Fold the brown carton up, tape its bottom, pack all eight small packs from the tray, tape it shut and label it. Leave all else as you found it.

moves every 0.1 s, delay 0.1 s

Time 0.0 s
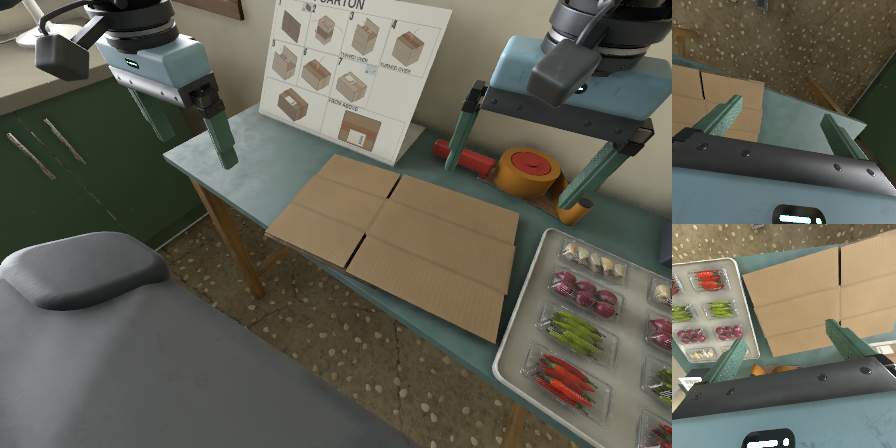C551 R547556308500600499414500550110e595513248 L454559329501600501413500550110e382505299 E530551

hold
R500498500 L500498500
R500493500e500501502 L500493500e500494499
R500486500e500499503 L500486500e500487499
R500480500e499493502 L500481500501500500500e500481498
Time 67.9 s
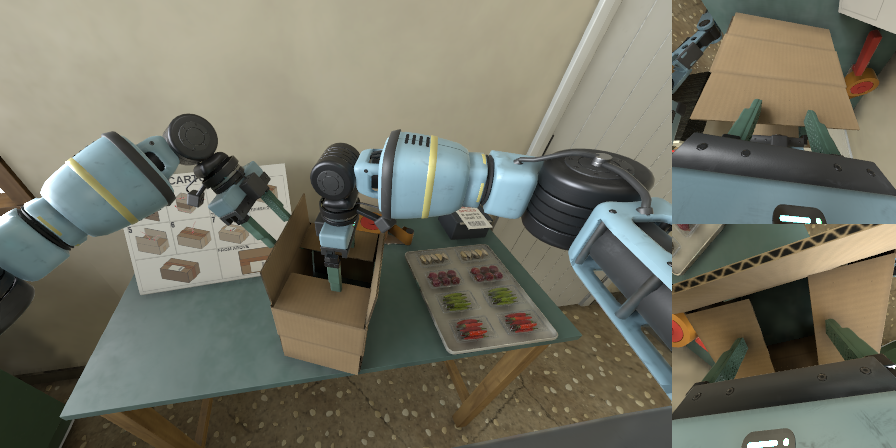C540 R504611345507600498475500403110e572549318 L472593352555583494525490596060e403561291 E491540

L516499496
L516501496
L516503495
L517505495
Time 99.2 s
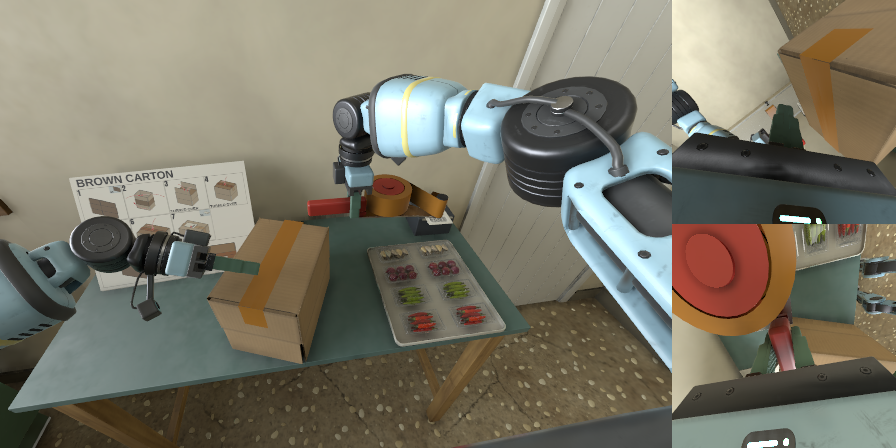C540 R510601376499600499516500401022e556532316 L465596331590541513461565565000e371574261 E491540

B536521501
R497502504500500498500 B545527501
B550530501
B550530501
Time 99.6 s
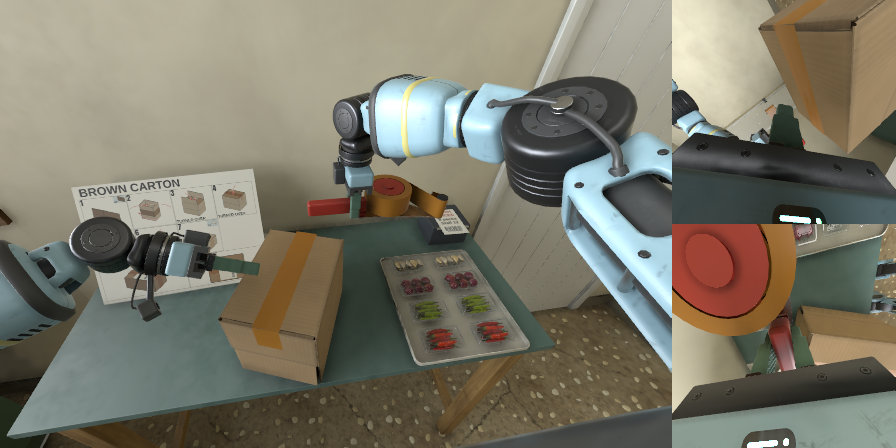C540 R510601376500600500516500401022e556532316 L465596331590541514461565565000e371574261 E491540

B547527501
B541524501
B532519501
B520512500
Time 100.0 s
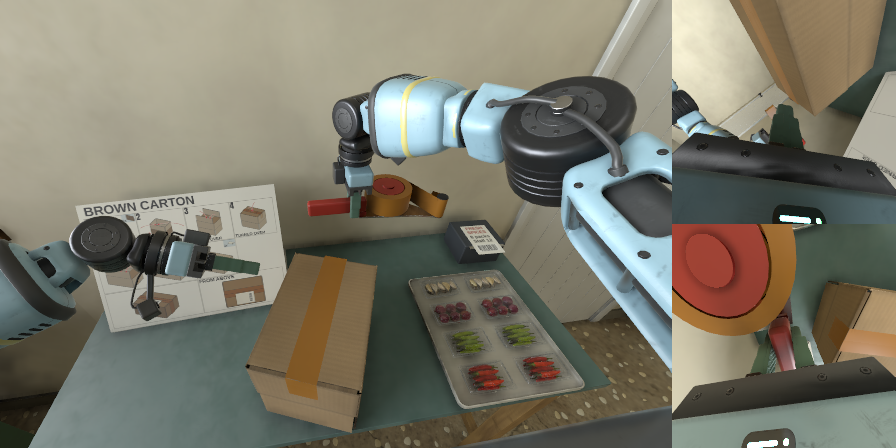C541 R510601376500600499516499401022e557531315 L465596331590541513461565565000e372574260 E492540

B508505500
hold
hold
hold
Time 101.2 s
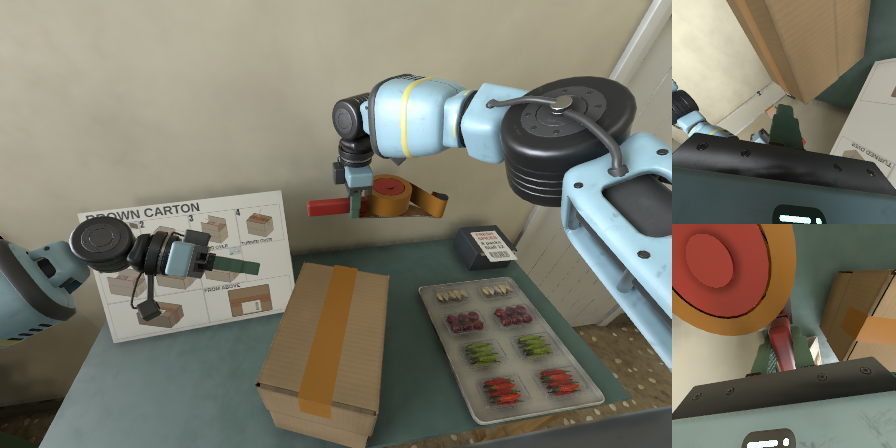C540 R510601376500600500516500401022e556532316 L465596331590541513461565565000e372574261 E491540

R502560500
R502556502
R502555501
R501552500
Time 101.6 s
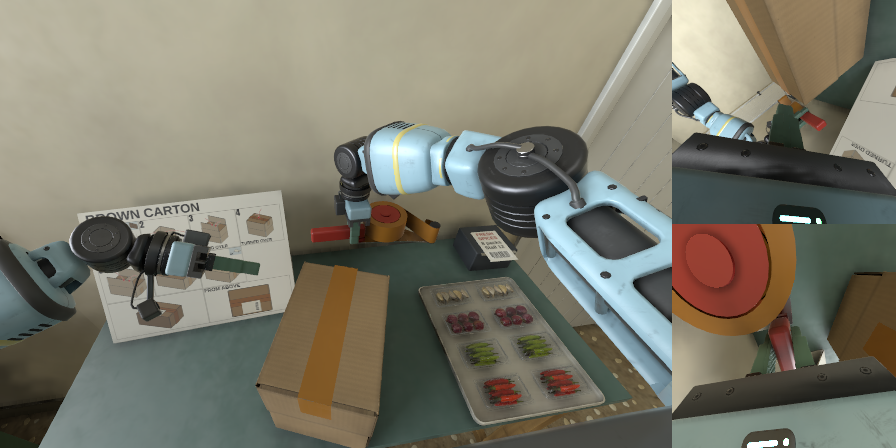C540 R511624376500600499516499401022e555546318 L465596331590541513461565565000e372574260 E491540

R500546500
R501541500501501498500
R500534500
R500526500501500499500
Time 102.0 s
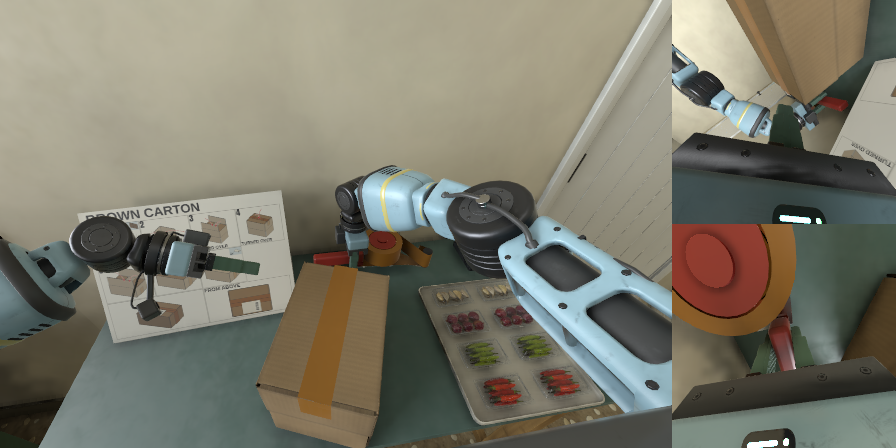C540 R511646376500600499515499401022e550562316 L465596331590541513461565565000e372574260 E491540

R500518500
R501513500500500500533
R500507500
R500502500
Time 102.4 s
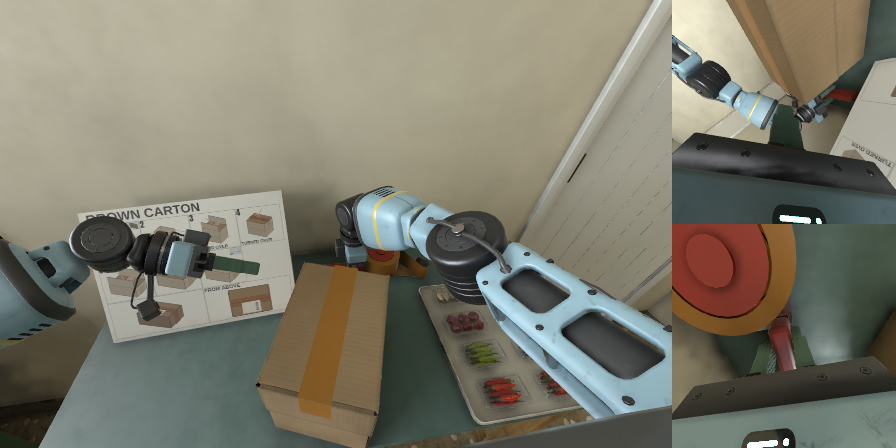C540 R511655376499600499515500401029e545571314 L465596331590541513461565565000e372574261 E491540

hold
R500497500
R500482501
R500466501e519465511
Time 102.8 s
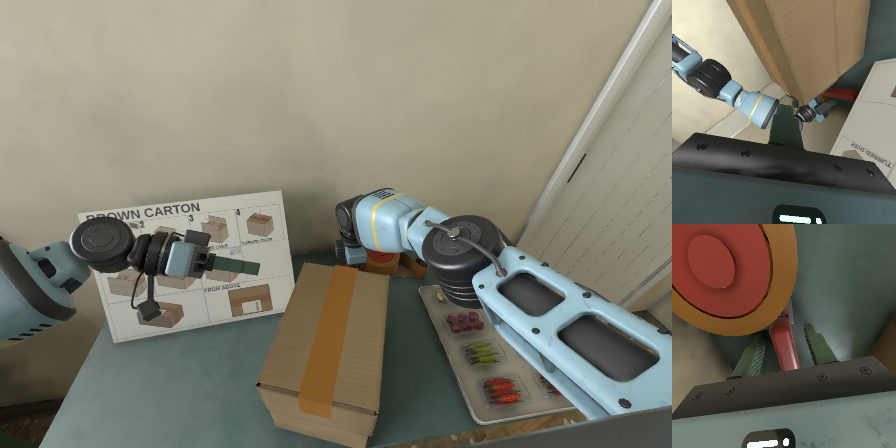C540 R511655376500600499515500401055e545571314 L465596331590541513461565565000e372574261 E491540

R500457500e519460510
R501460498501499501460e520465507
R506474495503495504460e532470505
R512489491505491507460
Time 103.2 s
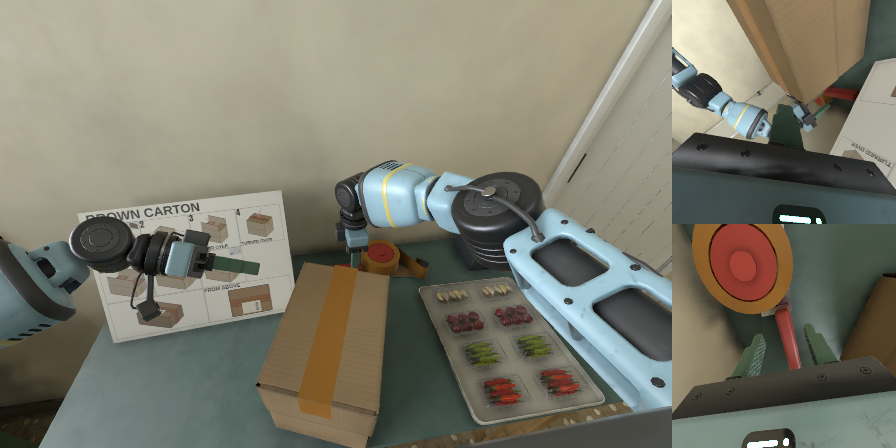C540 R511639376500600501516501401050e553555318 L465596331590541513461565565000e372574261 E491540

R516496487507489509465
R517493486509487511500
R517493483509485512500
R517494480509485512500e557498487
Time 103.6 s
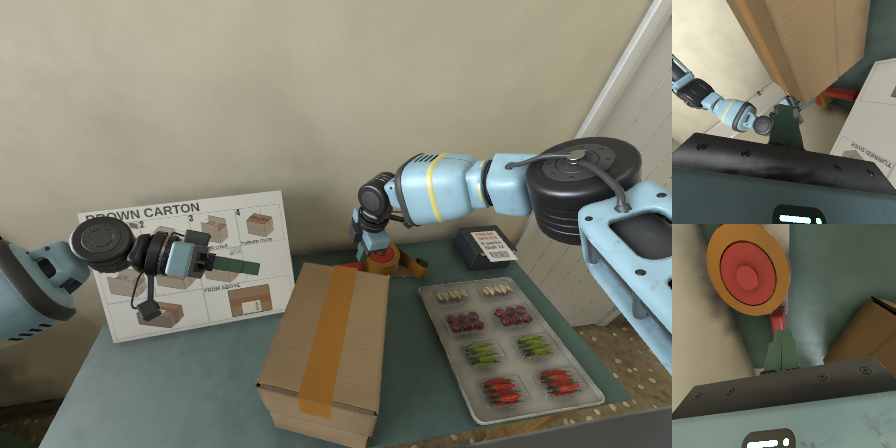C540 R517635371486598511530514406000e575546317 L465596331590541513461565565000e372574261 E491540

R516493479509485512500e556503483
R515493477510484512500e551503480
R513493474510485512500e547503478
R511493471509485512500e544505476
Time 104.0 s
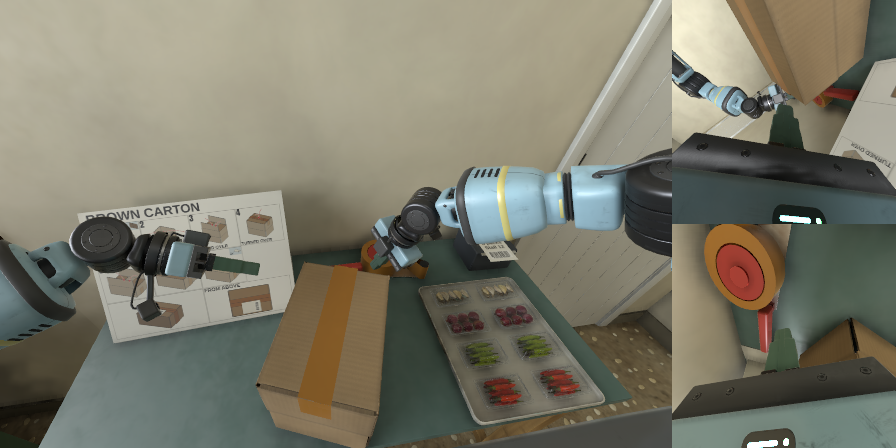C540 R525632362465592519547535419000e598545310 L465596331590541513461565565000e372574260 E491540

R509494468509485512500e540508474
R507491466510485512500
R506492464510485512500
R505495460509485512500
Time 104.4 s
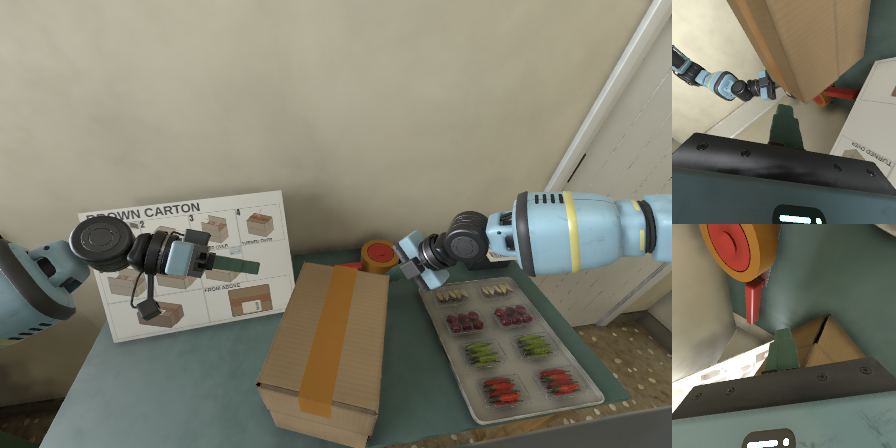C540 R529628349444580522555555437000e616548299 L465596331590541514461565566000e372574261 E491540

R504493459509485512500
R504492459509485512500
R504493459509485512500
R504493460510485511500
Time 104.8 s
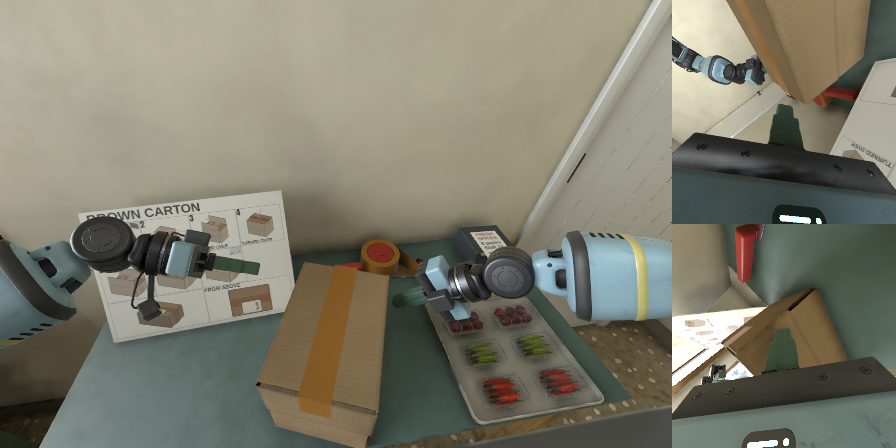C540 R531625331426565518555573459000e630555284 L465596331590541513461565565000e372574261 E491540

R504493466509486510500
R503496481505492506500
hold
R499499500
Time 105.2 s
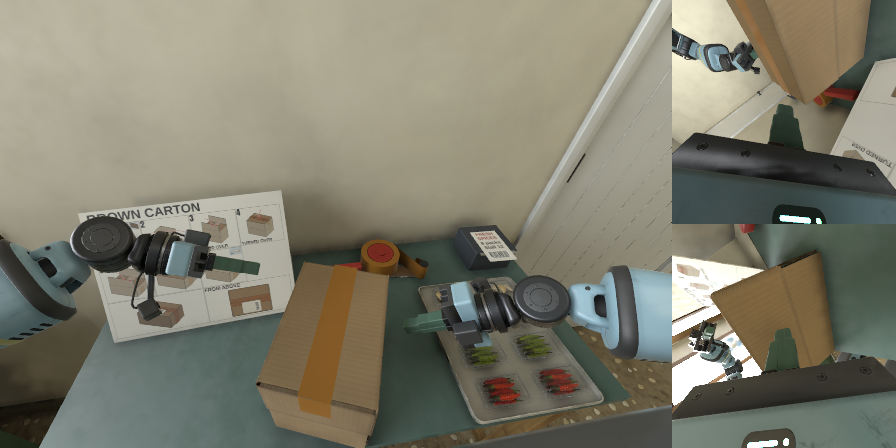C540 R532623317416553511550584477000e637561272 L465596331590541513461565565000e372574261 E491540

R499500500
B498500500
B489502499
B477505499
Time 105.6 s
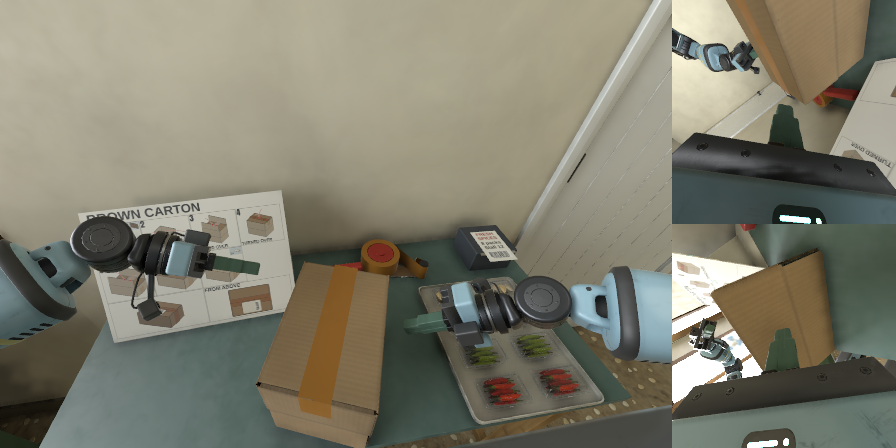C540 R532623317416553511550584477000e637561272 L465596331590541513461565565000e372574260 E491540

B471506499
B477505499
hold
hold
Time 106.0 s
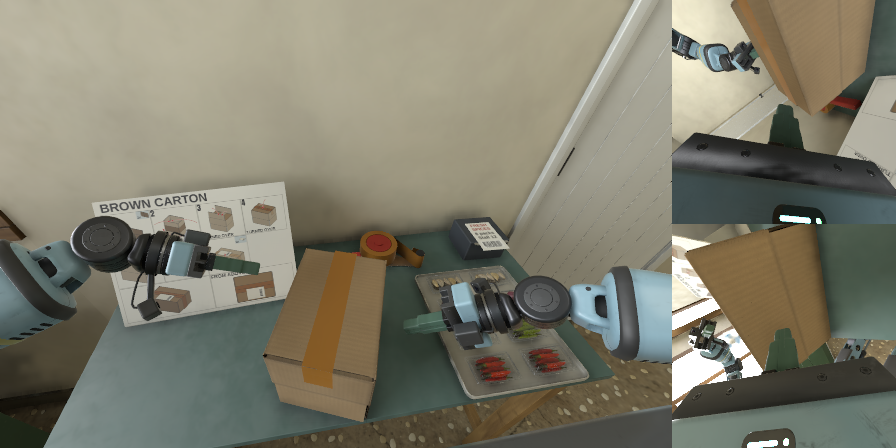C540 R532622318416553511550584478000e637561274 L465596332590541514461565566000e372574263 E491540

hold
hold
hold
hold
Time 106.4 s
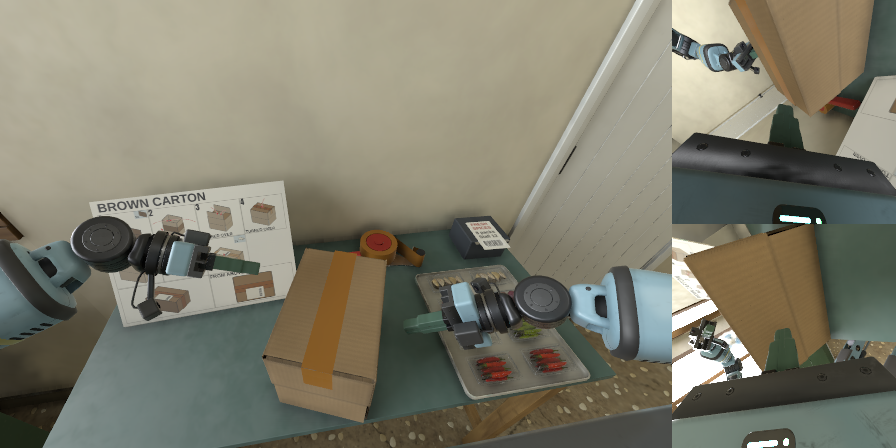C541 R532623317416553510550584477000e637561271 L465597331590541513461565565000e372574260 E491540

hold
hold
hold
hold
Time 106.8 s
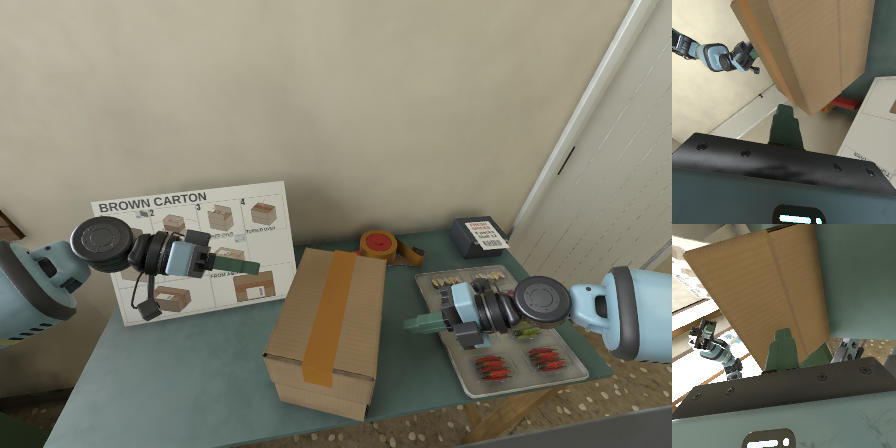C541 R532623317416553510550584477000e637561272 L465596331590541513461565565000e372574260 E491540

R488503502 L504525499500499500500
R476507504 L508550499500498500500
R476509505 L509559499
R483507504 L510551498500498499500e511524498
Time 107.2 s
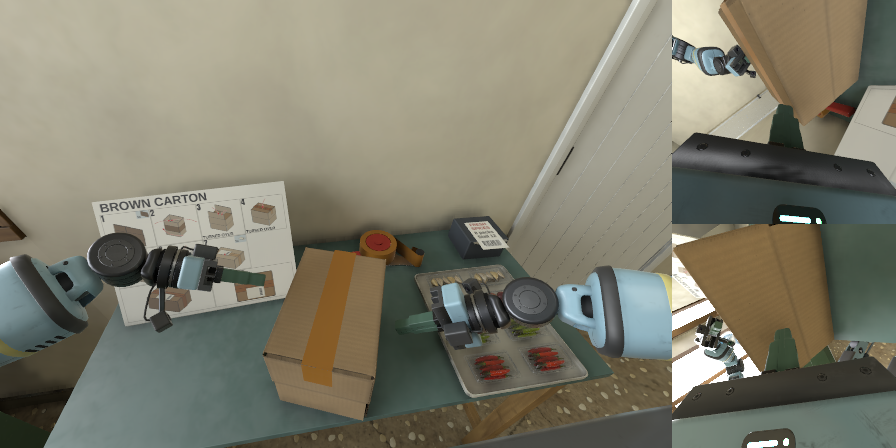C540 R529624318416553510550584477000e634563277 L466604331590541514460565565000e373580261 E491540

R489504502 L515540496e511517501
R493501501 L519526495
R496500501 L517513497
L512506498
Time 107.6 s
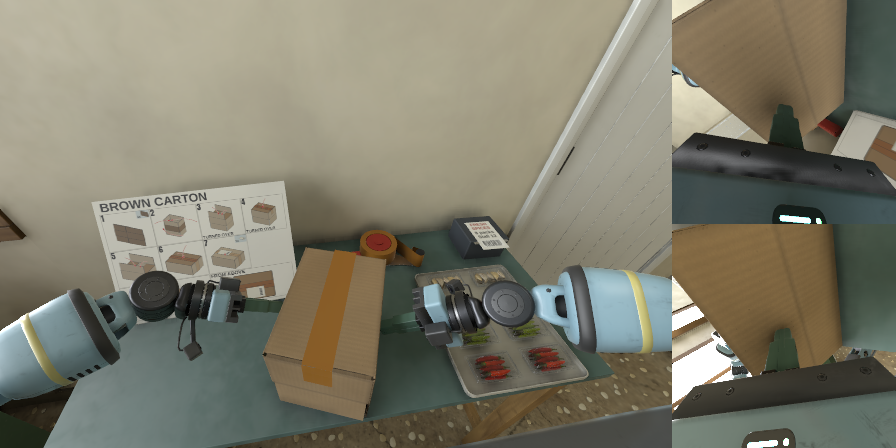C540 R522626319416553510550584477000e630564282 L473625329590540516460565564000e379588261 E491540

L507502498
hold
R498500500500499501500
hold
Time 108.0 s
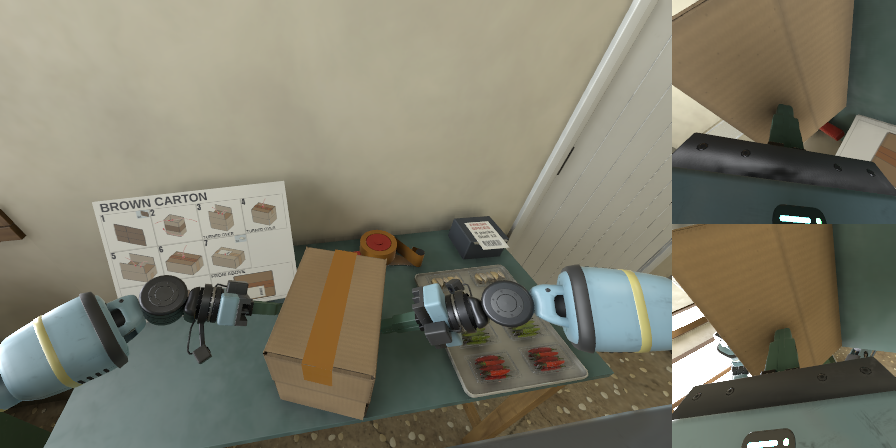C540 R522626320416553511550584477000e630564282 L475626330590540517459565564000e380589261 E491540

hold
R497500501500500500500
hold
R498498501499500500500 L504500498
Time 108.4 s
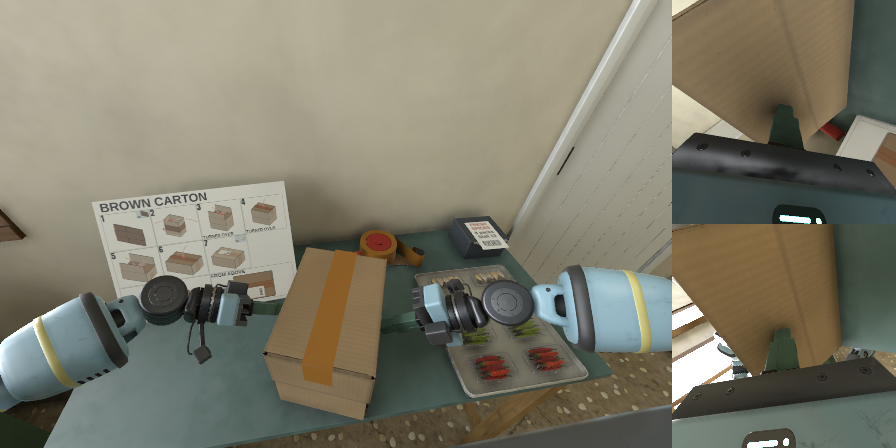C540 R522626319415552510549584478000e630564282 L475626329590540517459565564000e380589261 E491540

R498488500495500501500 L504490498495501502500
R497478500490500503500 L504478498489501502500
R496476499486500505500 L504475497485501502500
R496481498483500506500 L504481495482502502500
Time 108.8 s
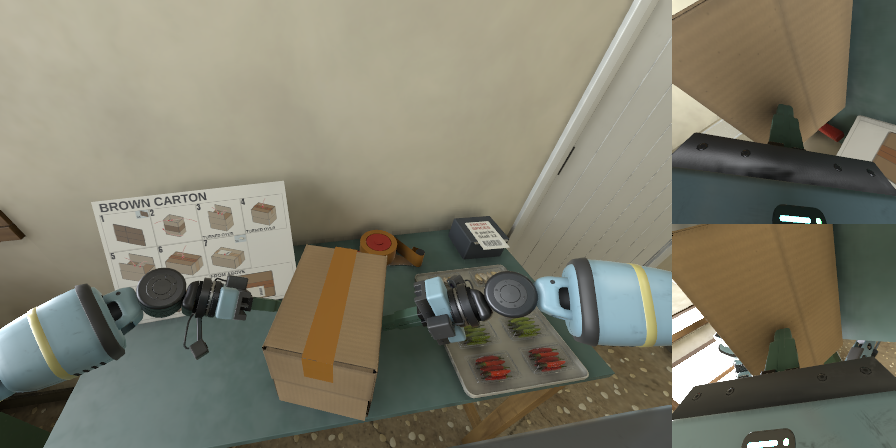C540 R522621319415552506548583471000e631563281 L475621329589543513458569559000e379585263 E491540

R496483498482500507500 L503483495481501501500
R496483498482499507500 L503484494480501501500
R496484497482499507500 L503484492480500500500
R496485496483500508500 L504485491481499499500
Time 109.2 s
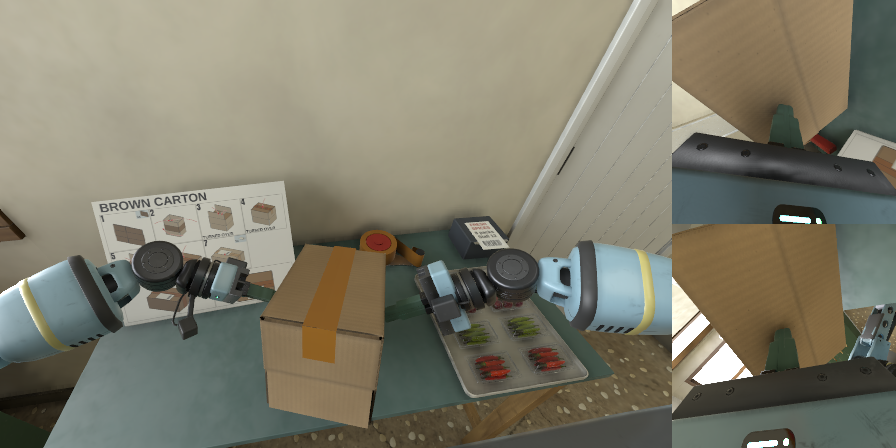C540 R522614319411545493542576450000e631564281 L475614328588547500456581538000e379579268 E491540

R496486495483500508500 L503486490481499498500
R496486495483500508500 L503486489481499497500
R496487496483501507500 L503487489482498496500
R496488495483501507500 L503488489482497495500
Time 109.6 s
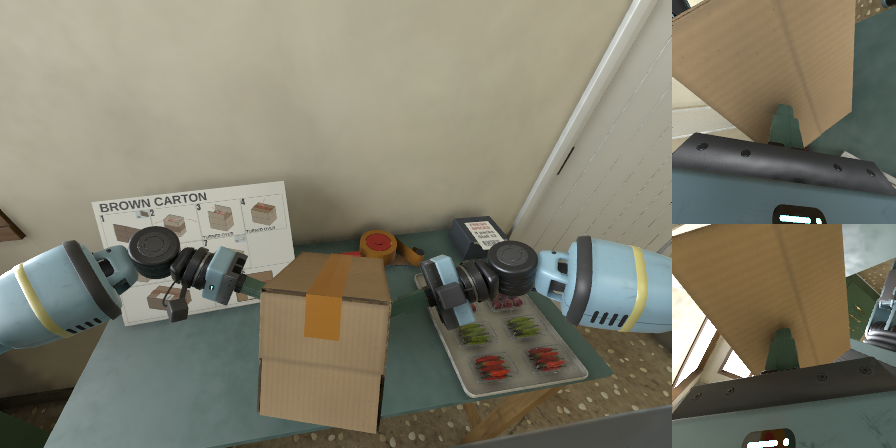C540 R521608317407532484534564432000e631566281 L475608324589544490457590512000e379576269 E491540

R496489495483502507500 L504489489482497495500
R496490495483503507500 L504489489482497494500
R497491496484503506500 L504490489482496494500
R497492496484503506500 L504492489482495494500
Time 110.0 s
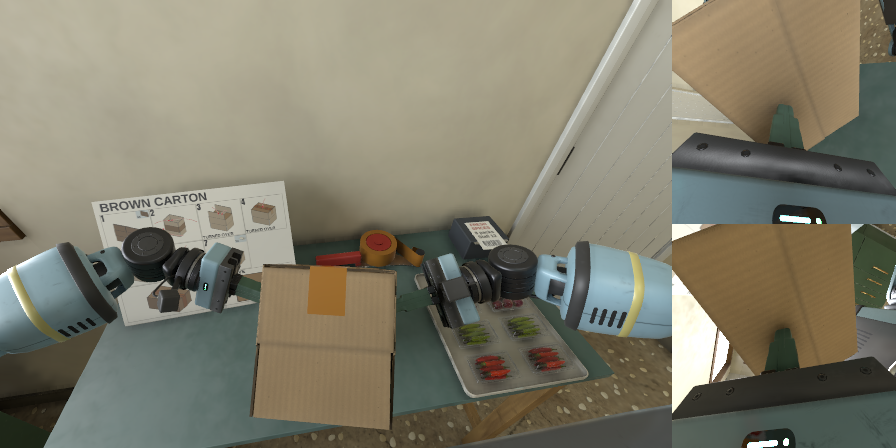C540 R521603315404518481526548416000e631568280 L475603320593534485464592485000e378577268 E491540

R497492496484504505500 L504493490483495493500
R497494495484505504500 L505494491483495493500
R497495496484506504500 L505495492483494493500
R497496497483506504500 L505495493483494493500
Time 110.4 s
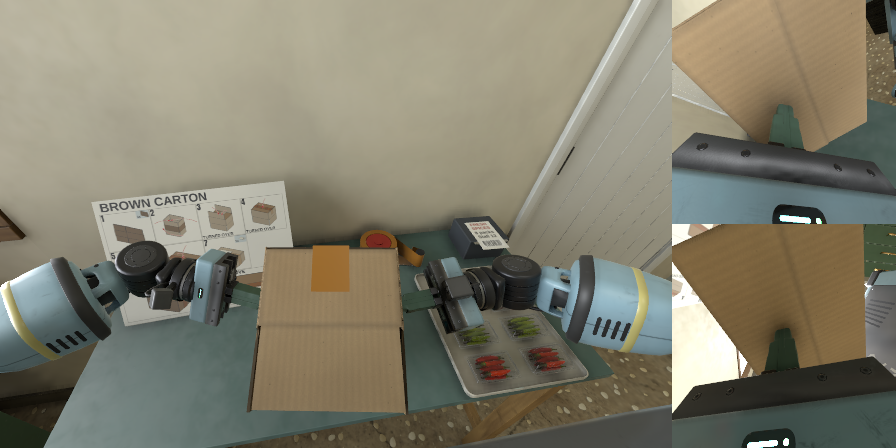C540 R521601314402508484518528406000e632574276 L475601316597521485475588459000e376579264 E491540

R497497497483506503500 L504496494483494493500
R497498498484507502500 L504498495483494493500
R497499498484508501500 L505499496483494493500
R497499498484508500500 L505499497484494493500
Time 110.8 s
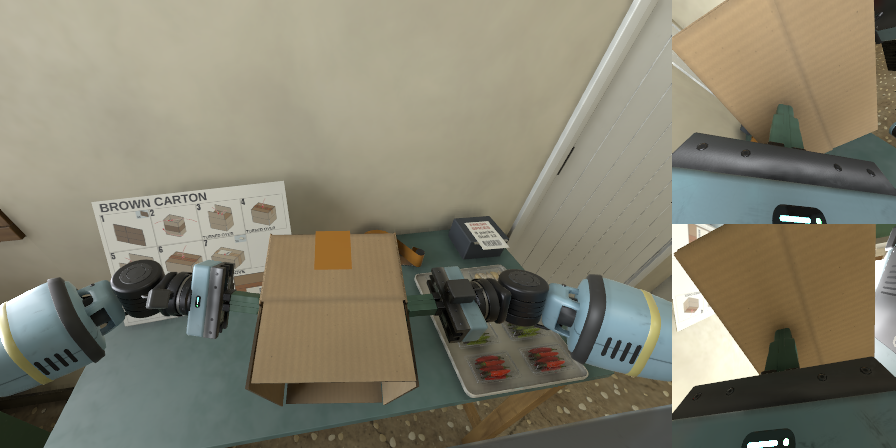C540 R521600313400501493507504400000e633579269 L476600314599509492488576437000e375583259 E491540

R497500499484509500500 L504500498484494493500
R497502500484509500500 L503501499483494494500
R497504500484510499500 L503502500483494494500
R497504501484510498500 L502503502484494495500
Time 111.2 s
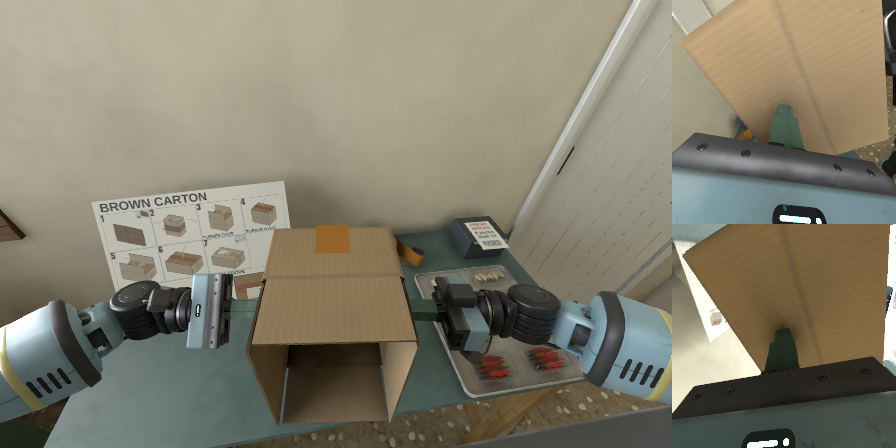C540 R521600313400501506494480402000e635581264 L476601314600499501502559419000e374586255 E491540

R497505501484510498500 L502504504484495496500
R497506502484510498500 L502504505484495496500
R497507502484510498500 L503506506484495497500
R497507502484510498500 L503507506484496498500
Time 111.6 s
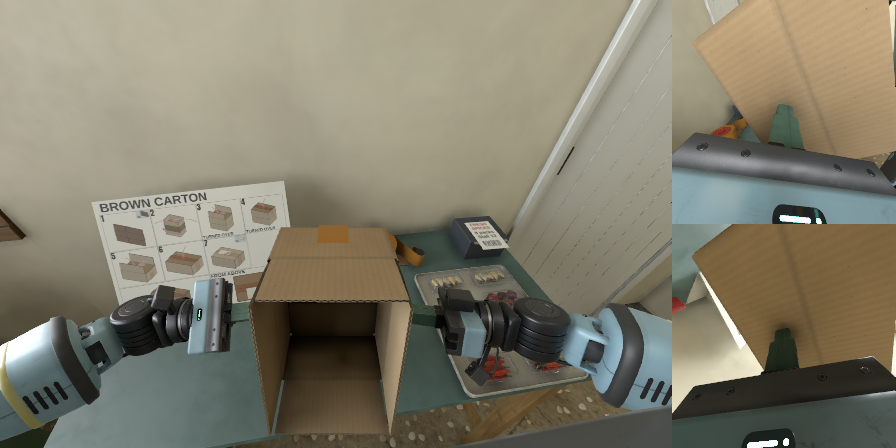C540 R521603314402508520479457412000e637579261 L475603316599494511513538408000e374590252 E491540

R497508502484510497500 L503507507484496498500
R497510503485510497500 L503508508485497499500
R497510503485510497500 L503510509485497500500
R497511503484509497500 L503510510484497501500
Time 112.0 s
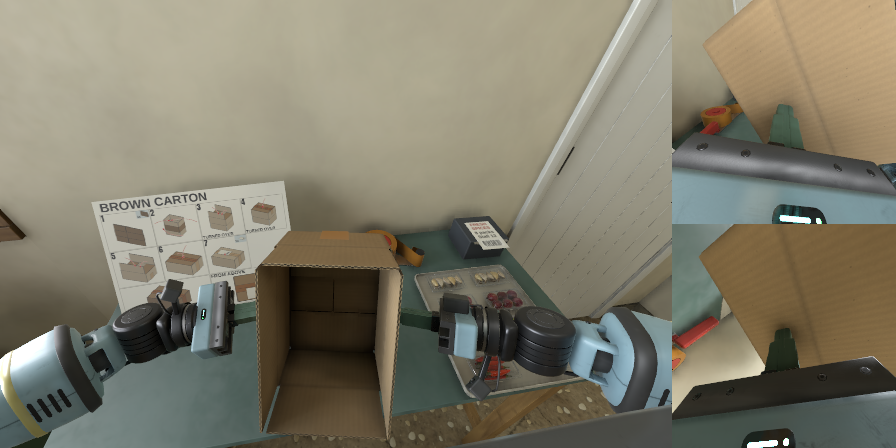C540 R521607315407518531464440429000e637576262 L475607319598496519519515403000e375591251 E491540

R497512503483509498500 L504511510484498501500
R498513504483509498500 L504512510484499502500
R498514503483508498500 L505513510484499503500
R497515504484507498500 L505514510484499504500
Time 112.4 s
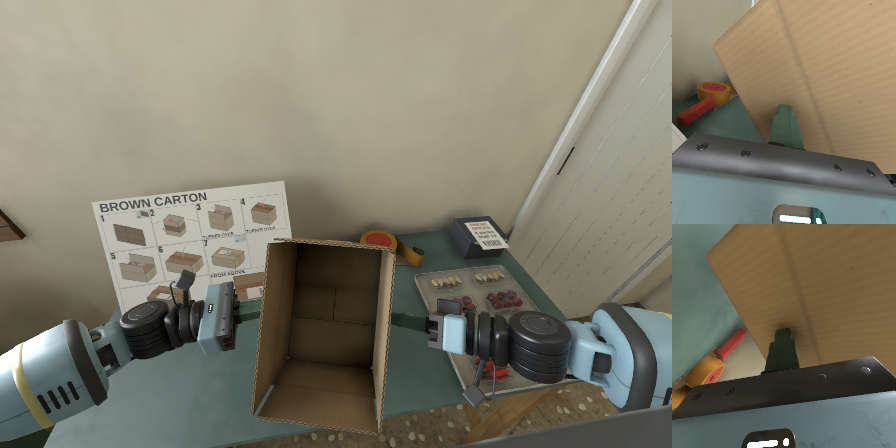C540 R521611316412529537454427449000e637570269 L475612324597502523523495403000e375590254 E491540

R497516504483507499500 L505515510484500504500
R498516504482507499500 L506516510484500504500
R498518503482506500500 L506517509484501505500
R498519503482505501500 L506518508483501506500
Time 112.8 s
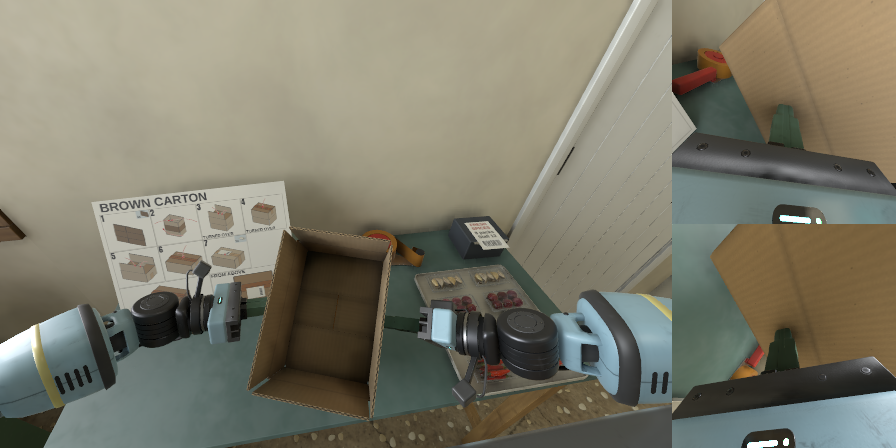C540 R521619318418543538447418478000e634563278 L475620329596515522526471408000e377586261 E491540

R498520502482504501500 L506518508483502507500
R498518503483504502500 L506517507484502506500
R498511502489502502500 L505511503490501504500
R497504501
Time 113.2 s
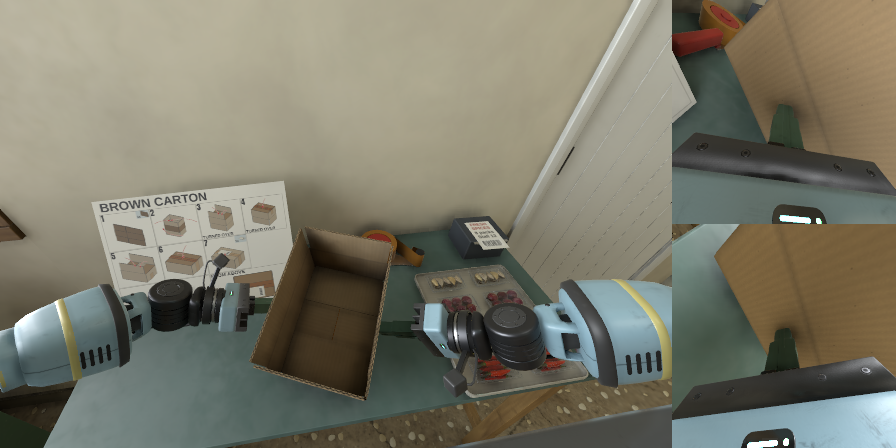C540 R522628319420551532448415504000e630560284 L476628333594529516529452417000e381580269 E491540

R497500500500500500500
hold
hold
R497501501499500501500 L505500499498501499500
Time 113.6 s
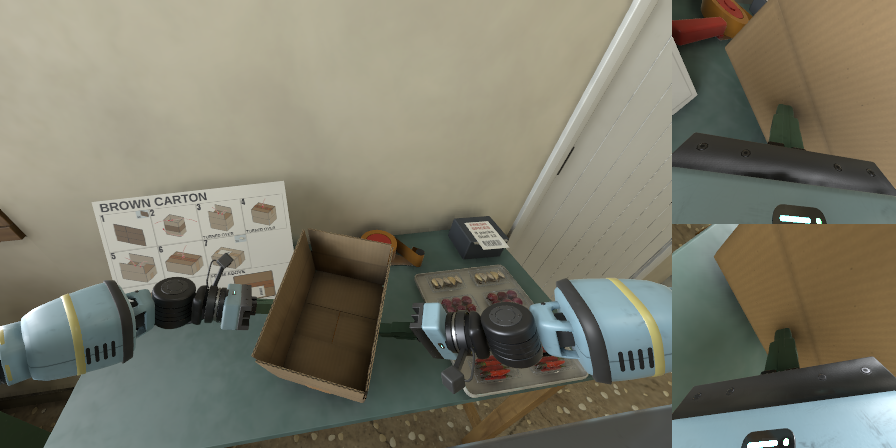C540 R522629320420552531448415507000e629560285 L476629333594531515530450419000e382580270 E491540

R496508502493500502500 L507507501492502501500
R495517502486501504500 L509517503486502504500
R496525502485501504500 L509524503485502505500
R497528501487500504500 L508527500487503504500
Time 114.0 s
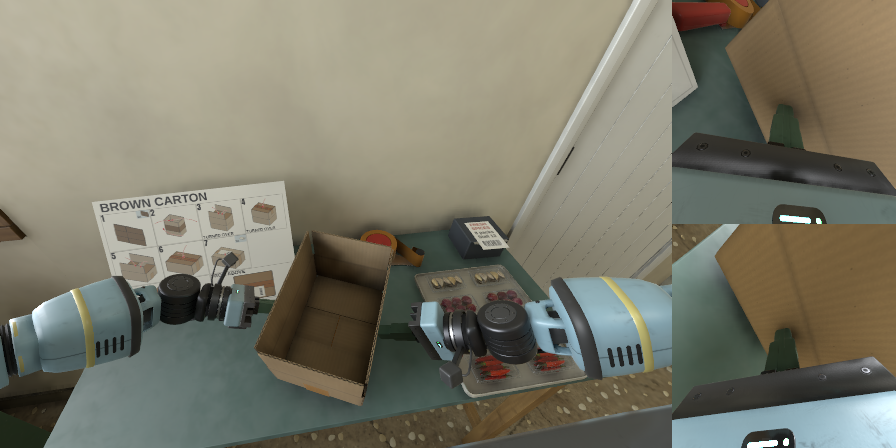C540 R522633320419553526450415517000e628561286 L476633335593535511531442424000e385579274 E491540

R497517500493500503500 L506517498492502502500
R496505500 L505505497
hold
hold
